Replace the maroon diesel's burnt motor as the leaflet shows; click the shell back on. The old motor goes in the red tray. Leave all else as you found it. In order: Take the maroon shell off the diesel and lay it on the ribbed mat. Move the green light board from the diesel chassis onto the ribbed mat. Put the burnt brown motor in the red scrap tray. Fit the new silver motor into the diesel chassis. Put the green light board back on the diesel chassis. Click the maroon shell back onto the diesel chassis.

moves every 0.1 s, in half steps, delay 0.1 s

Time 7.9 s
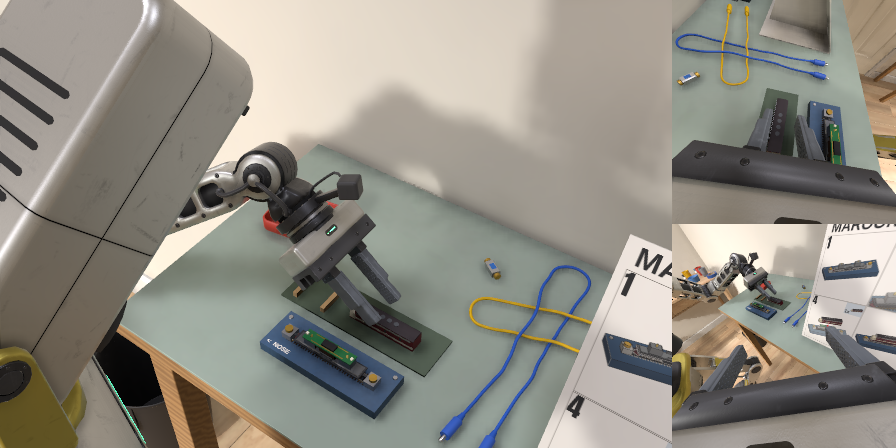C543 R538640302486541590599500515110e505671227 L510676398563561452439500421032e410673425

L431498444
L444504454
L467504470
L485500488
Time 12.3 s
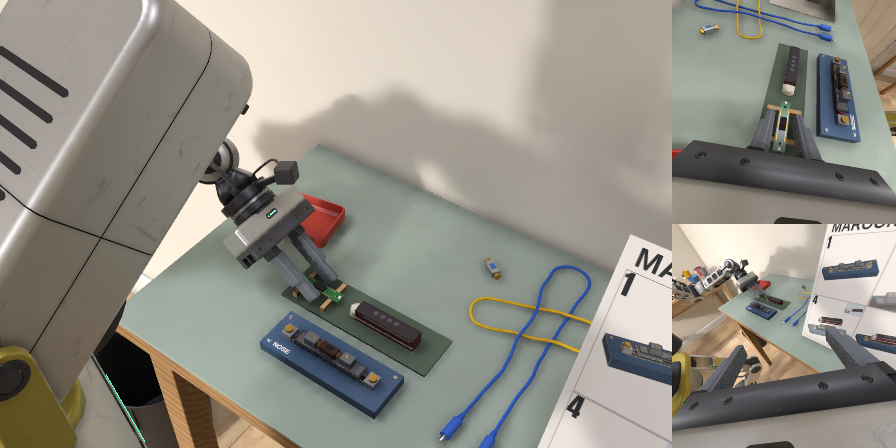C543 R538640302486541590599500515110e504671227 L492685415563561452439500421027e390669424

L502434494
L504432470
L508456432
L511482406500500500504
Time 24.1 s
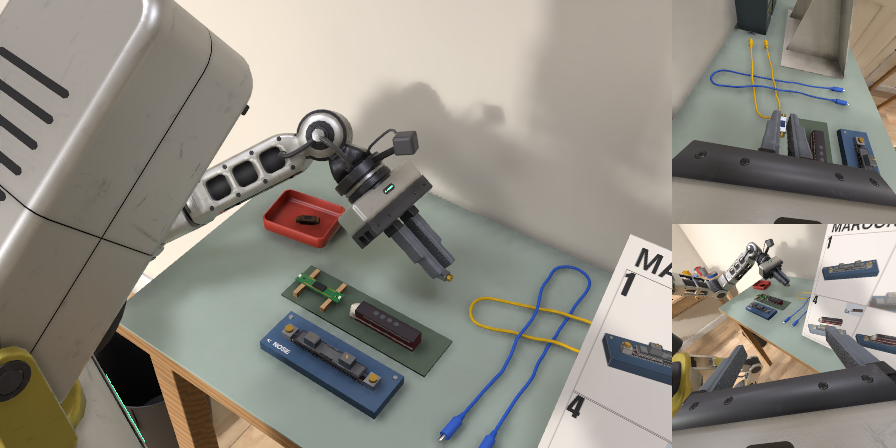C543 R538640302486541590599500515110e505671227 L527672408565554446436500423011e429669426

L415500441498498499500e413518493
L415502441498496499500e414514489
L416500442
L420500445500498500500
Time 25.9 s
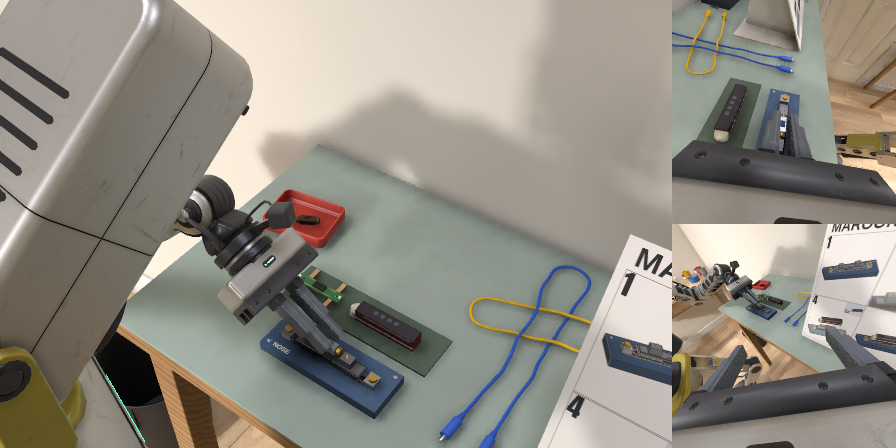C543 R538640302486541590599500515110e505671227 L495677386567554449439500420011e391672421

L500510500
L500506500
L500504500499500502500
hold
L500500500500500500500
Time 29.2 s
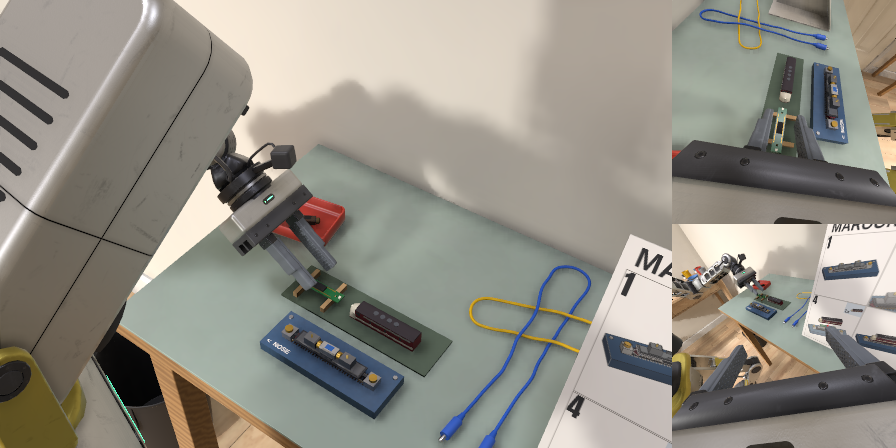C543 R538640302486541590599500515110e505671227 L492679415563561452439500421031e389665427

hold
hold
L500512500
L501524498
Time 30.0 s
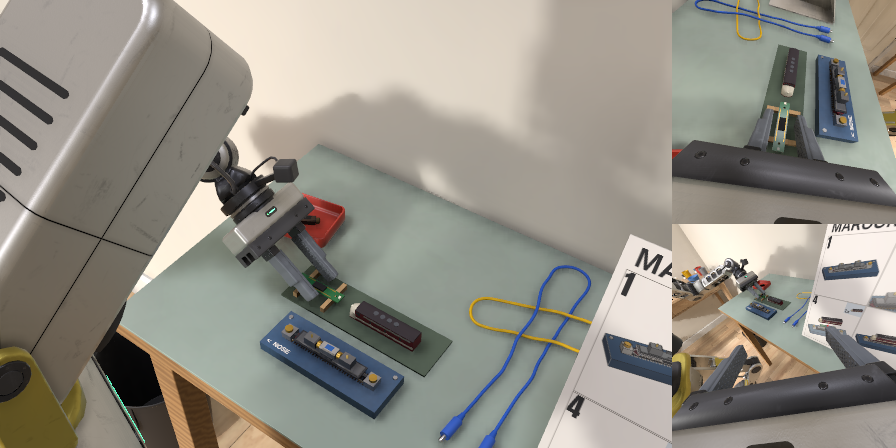C543 R538640302486541590599500515110e505671227 L492685415563561451439500421031e389666425

hold
L500500500500498500478
hold
hold
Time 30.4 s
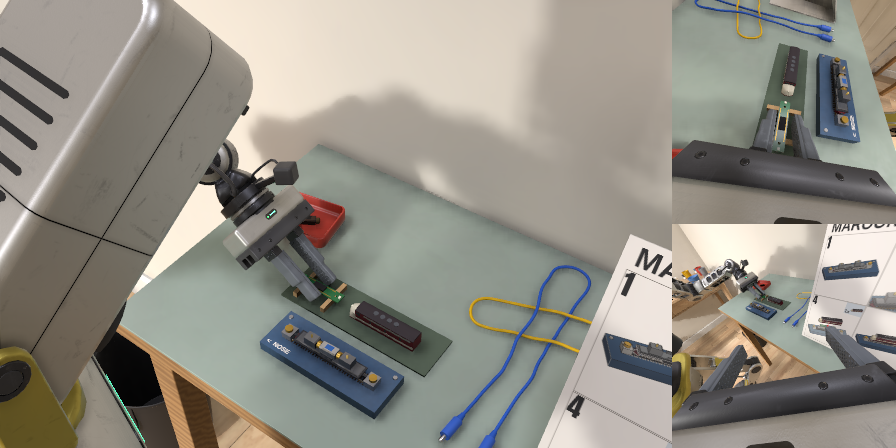C543 R538640302486541590599500515110e505671227 L492685415563561452440500420013e389667425

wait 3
L499492502
L500480500
L501460498
L500446492e509488511
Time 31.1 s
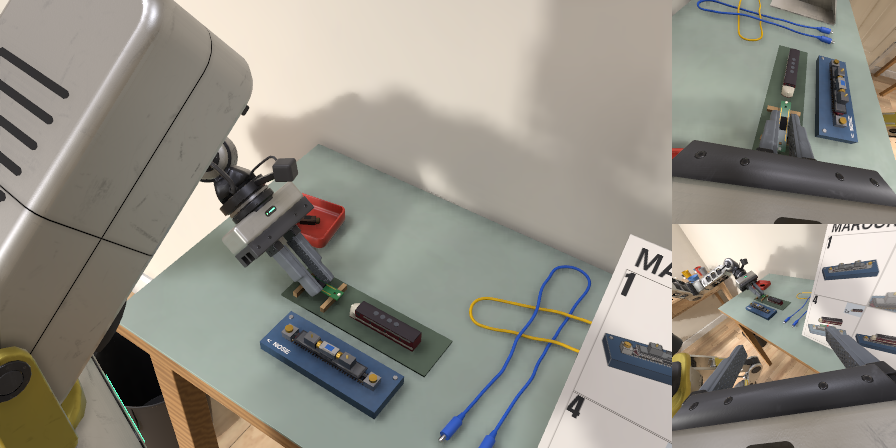C543 R538640302486541590599500515110e505671227 L492683415563561452440500420014e389666425

L504452464
L510468432
L511484414500502500500
L512494410
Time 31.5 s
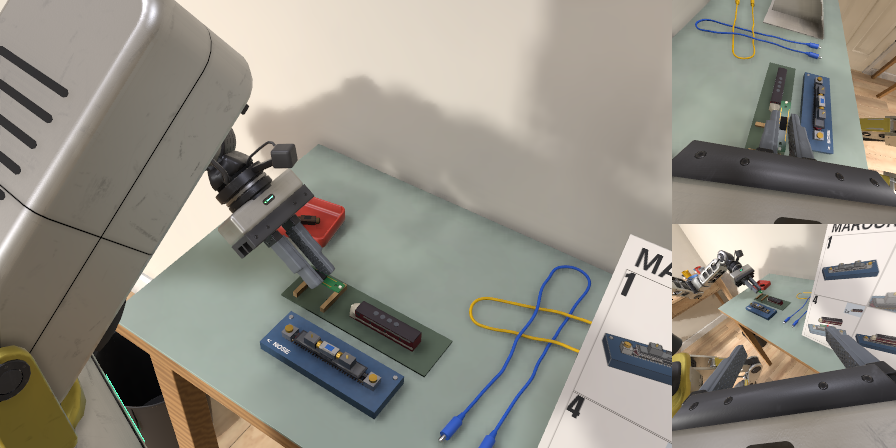C543 R538640302486541590599500515110e504671227 L493674407563561452440500420014e390664427

L511500414
L511504424
L506514450
L503522476
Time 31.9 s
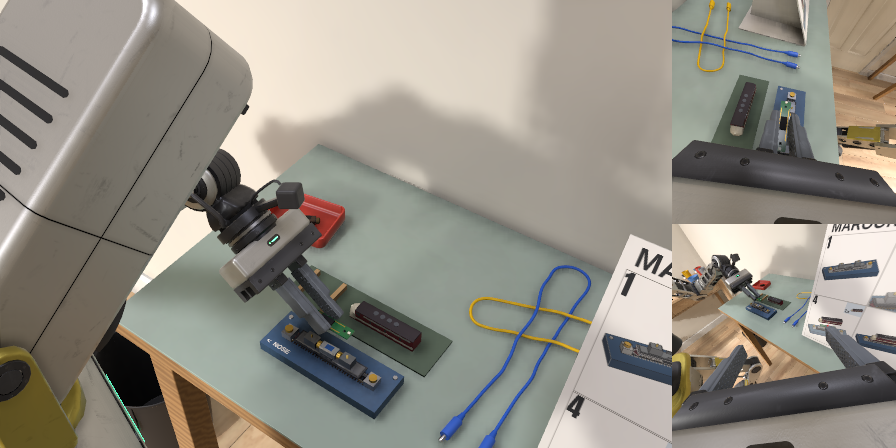C543 R538640302486541590599500515110e504671227 L495674389563561452439500421014e395668426

L500518492
hold
L499500502
hold
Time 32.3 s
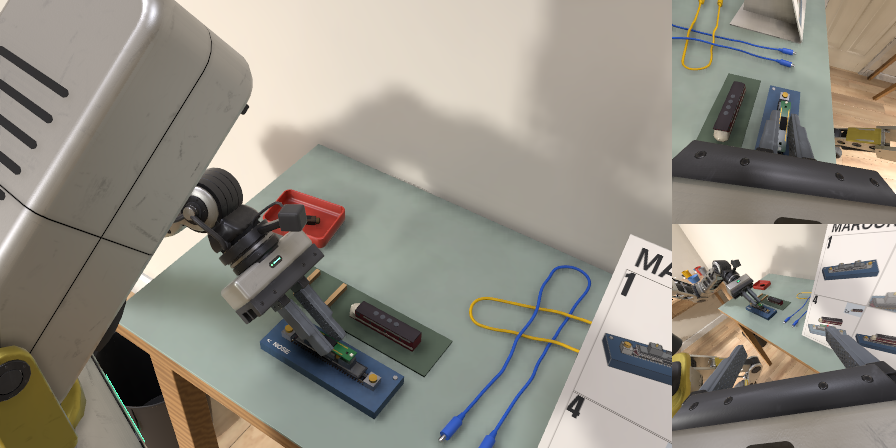C543 R538640302486541590599500515110e504671227 L495677386563561452439500421014e395670424

hold
L499502502
L501504502500498500500
L501508502
L500510500
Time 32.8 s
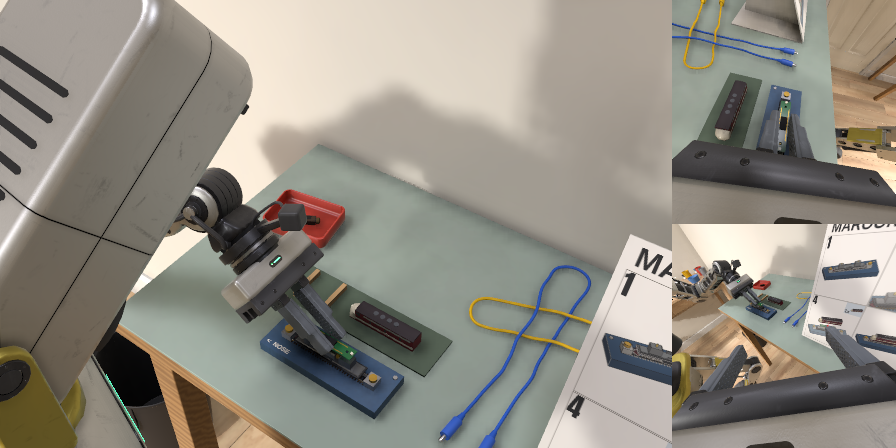C543 R538640302486541590599500515110e504671227 L496677386563561452440500420014e395670424

L500512500
L500510500
hold
hold
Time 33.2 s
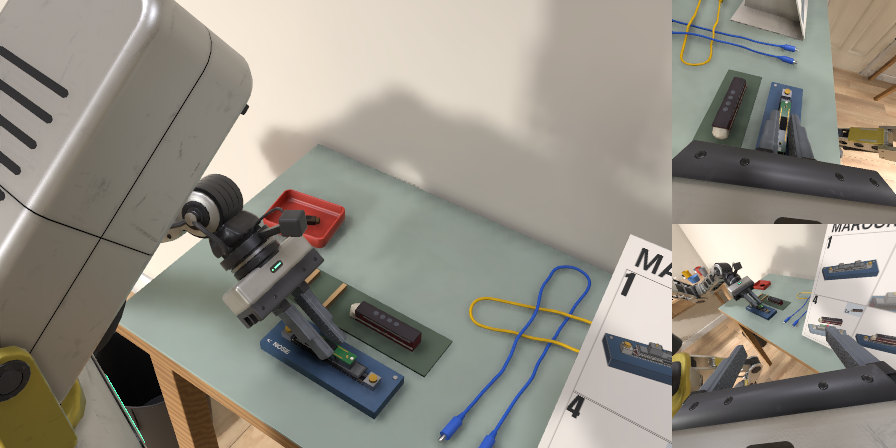C543 R538640302486541590599500515110e504671227 L496679386563561452439500420014e394671424

L499502502502500501515
L499502502502500501513
hold
L501500498
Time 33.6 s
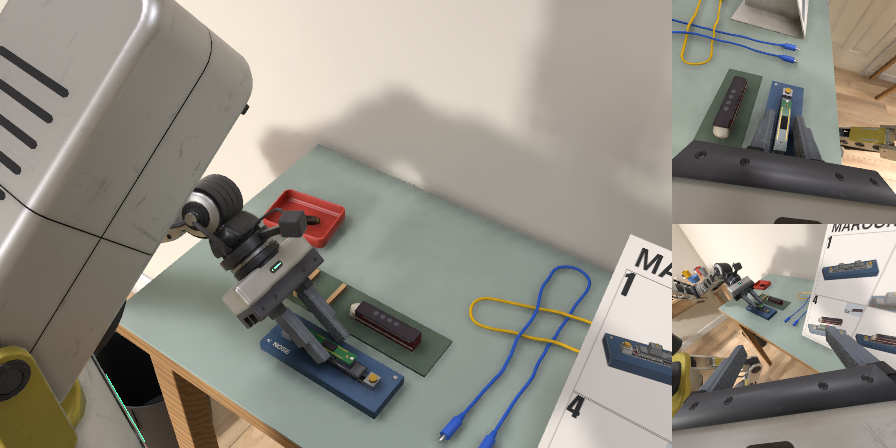C543 R538640302486541590599500515110e504671227 L495680386563561452439500420027e394670424

L501498498
L500488500
L503478503500500500503
L520474516
L543480533498500499505
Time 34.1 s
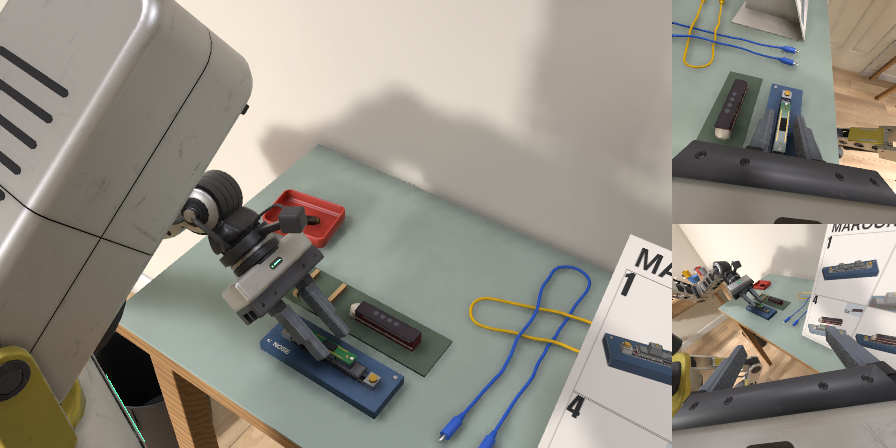C543 R538640302486541590599500515110e504671227 L496677387563561453440501420030e395670424

L560492548
L565504551500502500500
L553510542
L536512529
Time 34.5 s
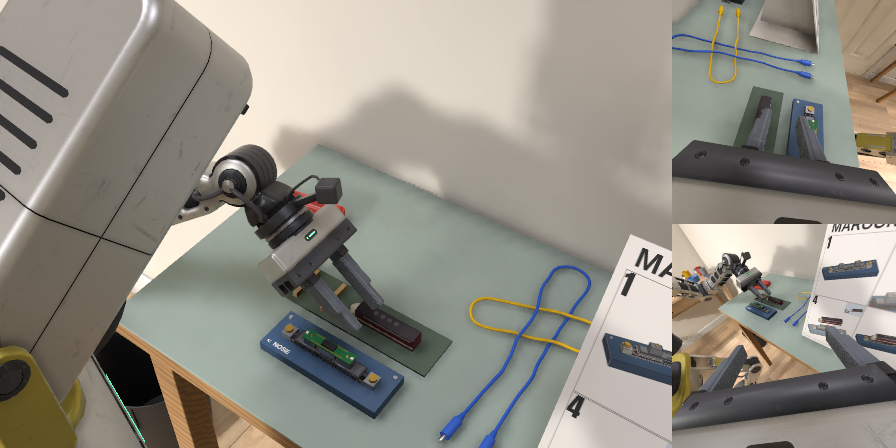C543 R538640302486541590599500515110e504671227 L507675395563561452439500421035e407671426

L517508515500500500500
L505502505500500500504
hold
L498500499500500500497
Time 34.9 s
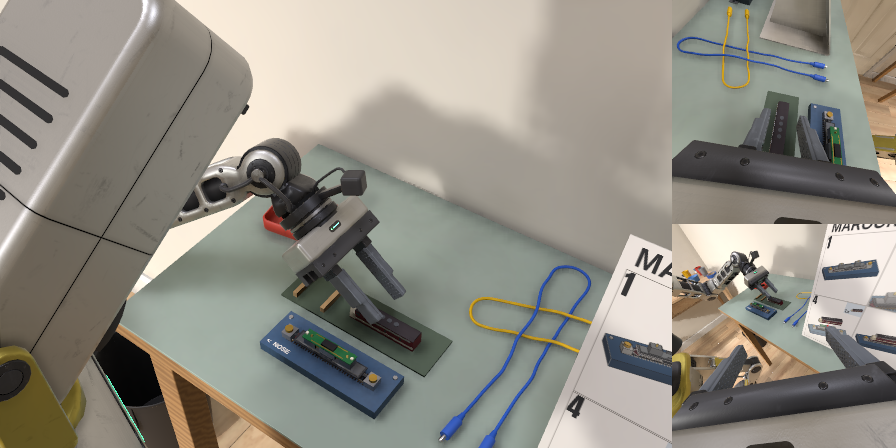C543 R538640302486541590599500515110e504671227 L512677399562561451438500421039e411671426

hold
hold
hold
L509514505
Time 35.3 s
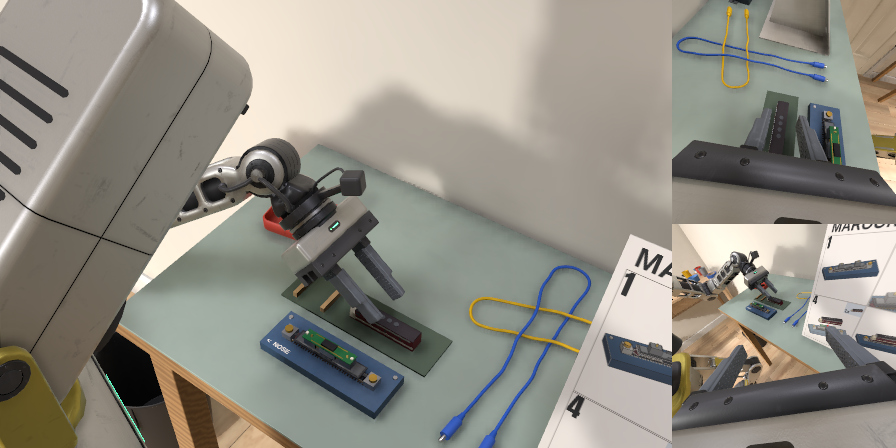C543 R538640302486541590599500515110e504671227 L512677399562561451438500421036e411671426

L516526509
L512536508500502500500e508516488
L505540504
L500528500
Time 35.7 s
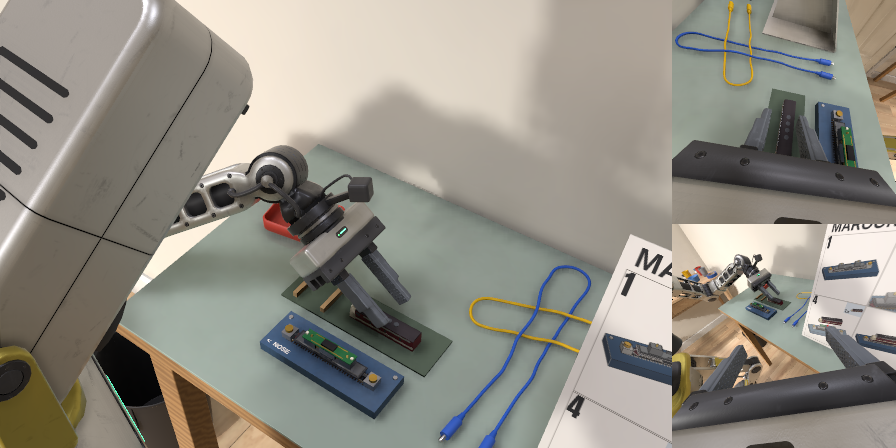C543 R538640302486541590599500515110e504671227 L514681400562561451438500422036e412673425

L500510500
hold
L500500500
L500500500500500500475
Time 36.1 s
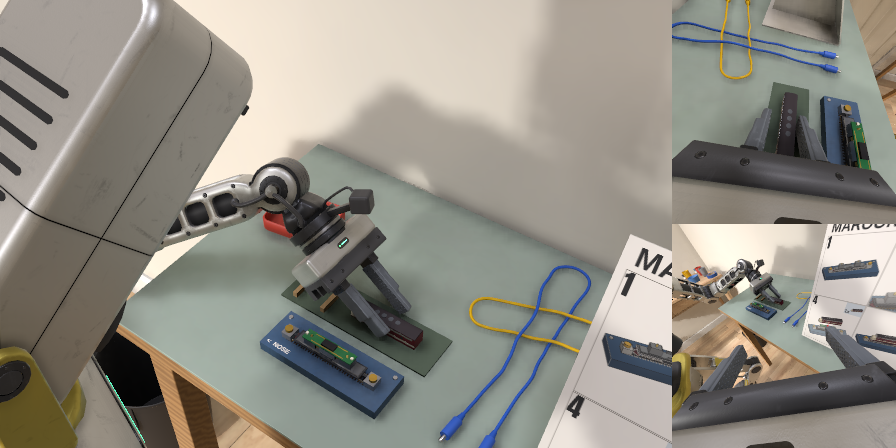C543 R538640302486541590599500515110e505671227 L514685400562561451438500422036e412674424

hold
hold
hold
hold
hold
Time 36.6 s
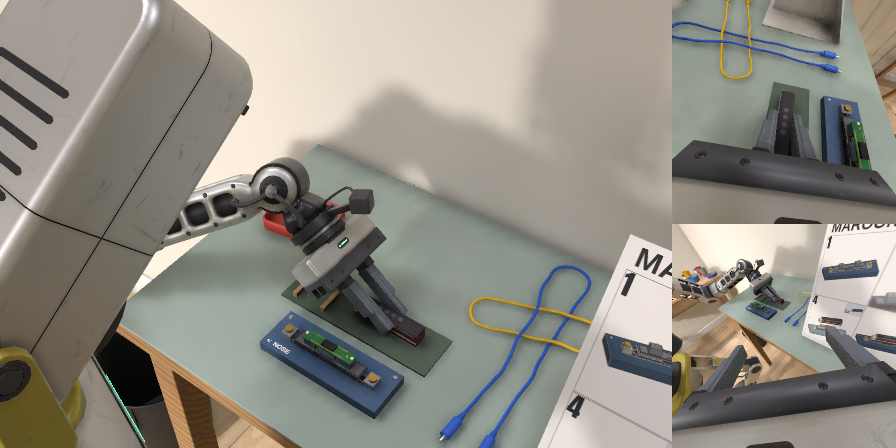C543 R538640302486541590599500515110e505671227 L514685400562561451438500422019e412674424

L500492500
L500480500
L498454499
L493434494
L468442473
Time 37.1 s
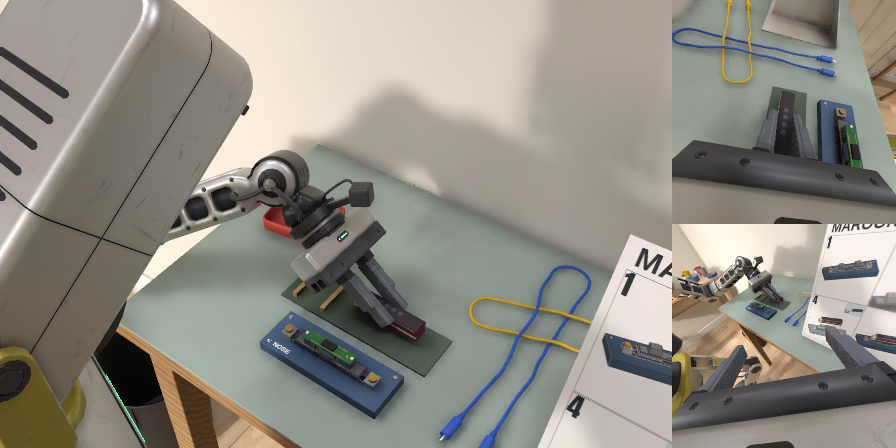C543 R538640302486541590599500515110e505671227 L514680400562561451438500422019e413673425

L441462451500498500500
L426484438
L429496441e436500491
L450514457
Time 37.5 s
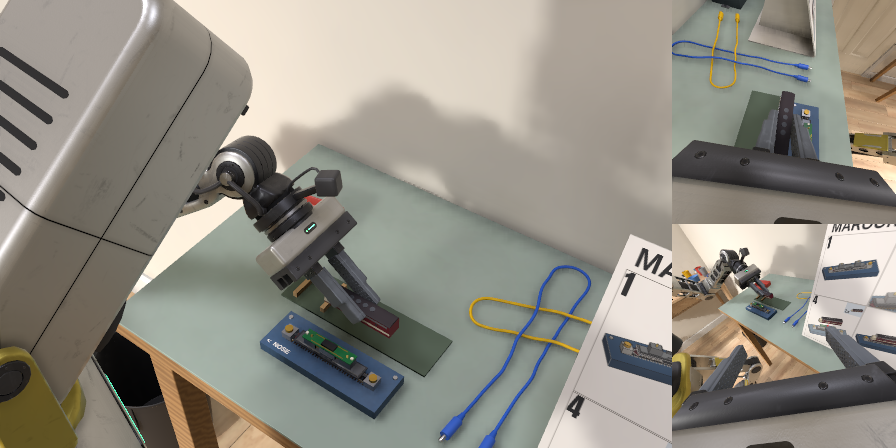C543 R538640302486541590599500515110e505671227 L503671392563561452439500421019e405669427

L473524478500500500500
L490518491
hold
hold
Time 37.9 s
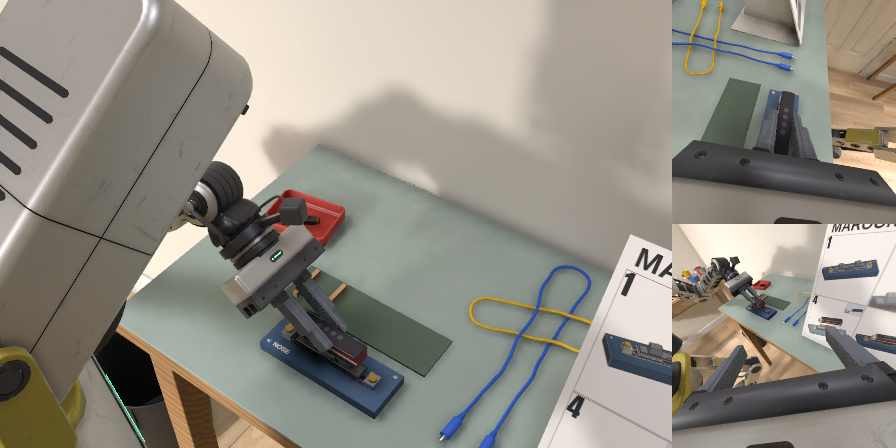C543 R538640302486541590599500515110e504671227 L496675385563561452439500421019e397670425

hold
L501504502
L501506502500498500500
L502514501
L500522500
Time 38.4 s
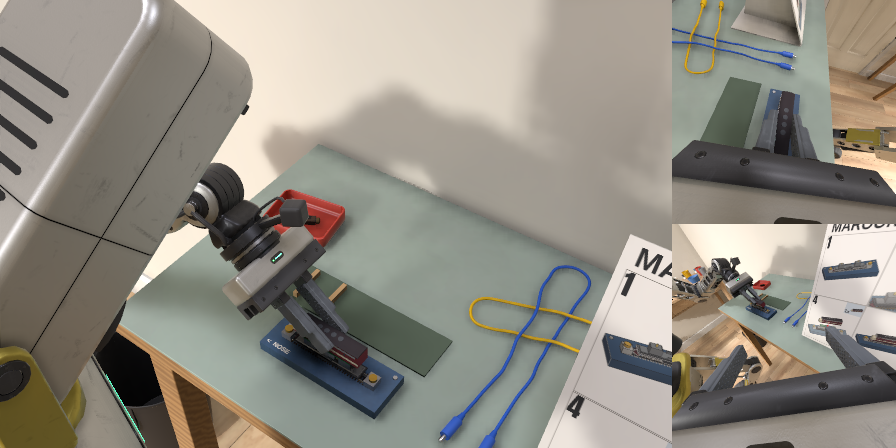C543 R538640302486541590599500515110e504671227 L496675386563561452439500421019e397670425

L500522500
L500516500
L500514500
L500512500
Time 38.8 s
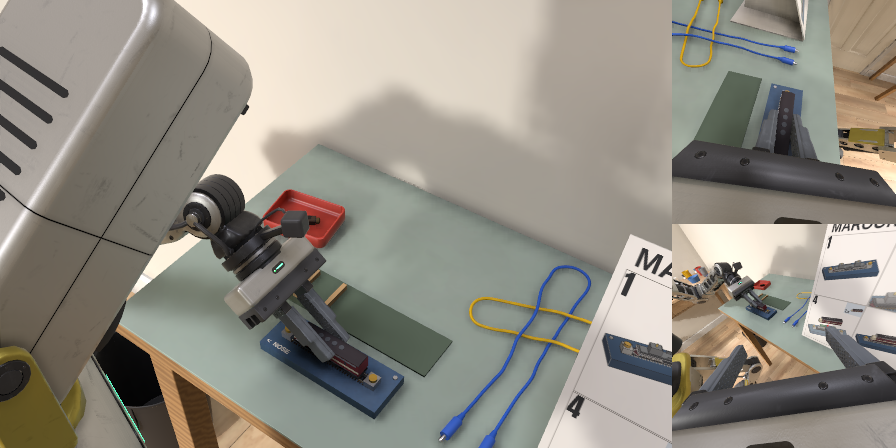C543 R538640302486541590599500515110e504671227 L496680386563561452440500420019e395671423

hold
hold
hold
L500504500499500502514
L500504500499500502513
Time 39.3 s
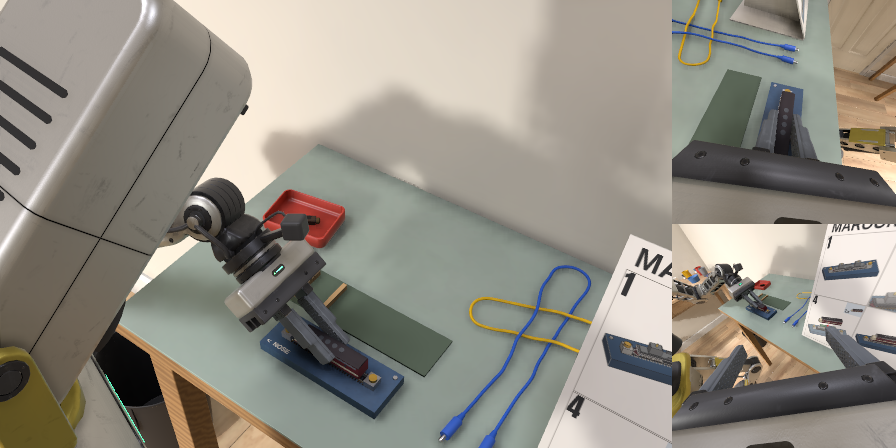C543 R538640302486541590599500515110e504671227 L496680386563561452439500420019e395672423

hold
hold
L500496500
L500478500
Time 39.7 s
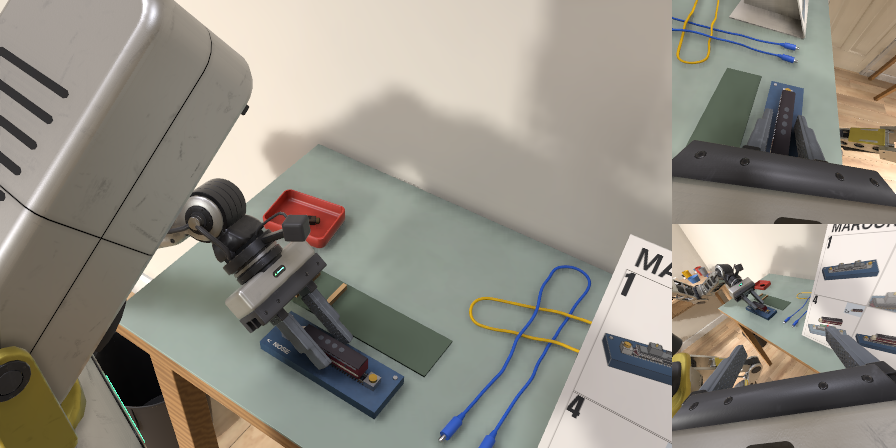C543 R538640302486541590599500515110e504671227 L496681386563561452440499420032e395672423

L497456503
L476442518
L456434533
L443428542
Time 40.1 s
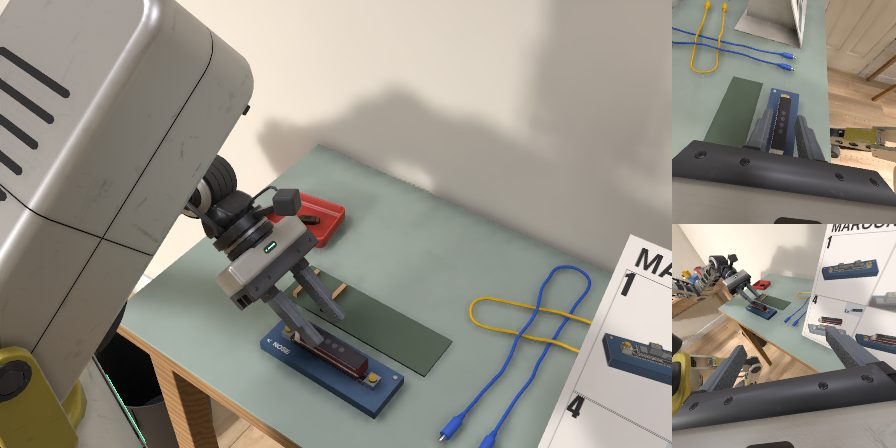C543 R538640302486541590599500515110e504671227 L493671388563561452440499420032e395668426

L441428542
L452440532e457460505
L466458524
L482478514
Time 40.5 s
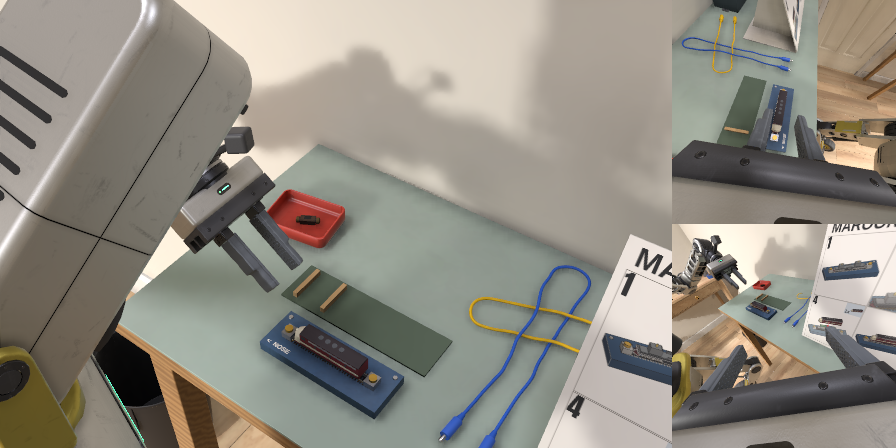C543 R538640302486541590599500515110e504671227 L482657396563561452440500420032e384657429

hold
hold
hold
hold
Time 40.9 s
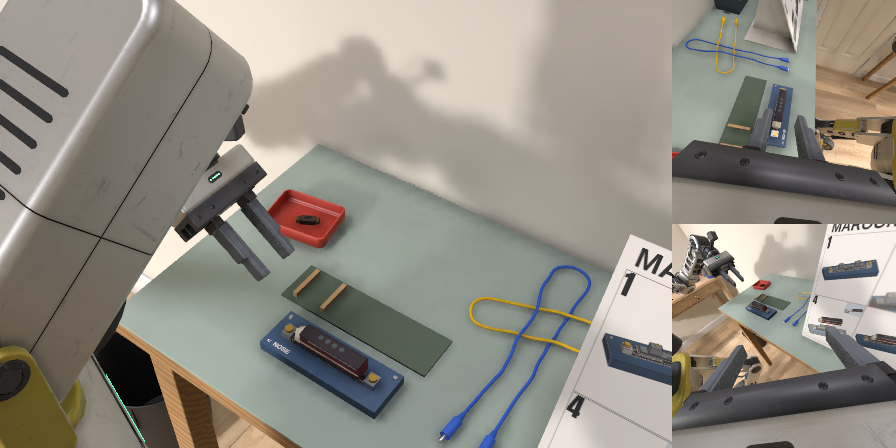C543 R538640302486541590599500515110e504671227 L480655397563561452440499420032e382656429

hold
hold
hold
hold
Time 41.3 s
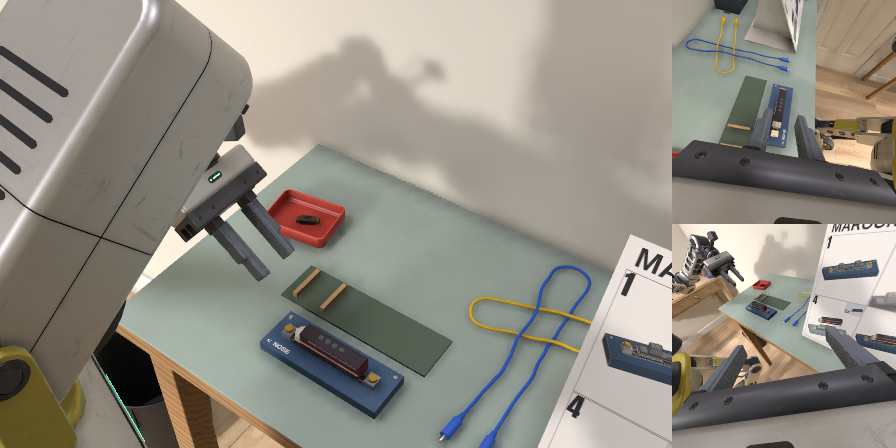C543 R538640302486541590599500515110e504671227 L480655397563561452440499420032e382656429

hold
hold
hold
hold
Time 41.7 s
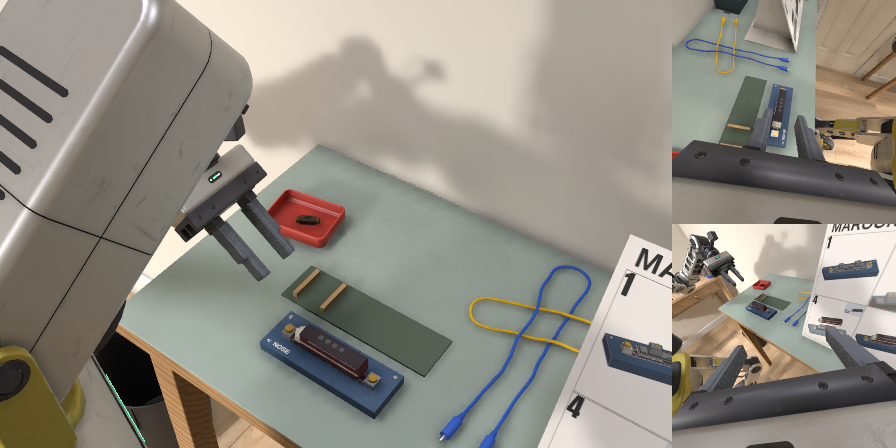C543 R538640302486541590599500515110e504671227 L480655397563561452440499420032e382656429

done
